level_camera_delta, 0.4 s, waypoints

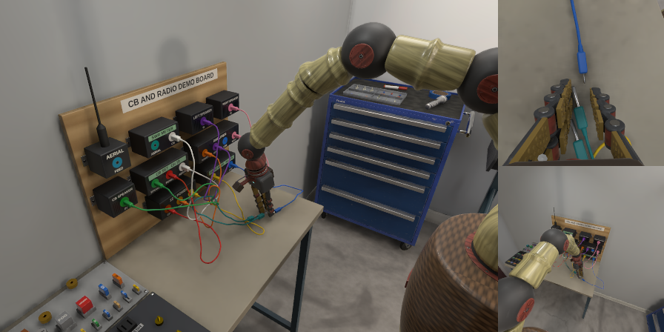R 67 713 890, 21 97 15, 58 0 -81, 23. Camera 743, 0 52 86, 100 -1 0

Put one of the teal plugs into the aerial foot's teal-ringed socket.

R520497482
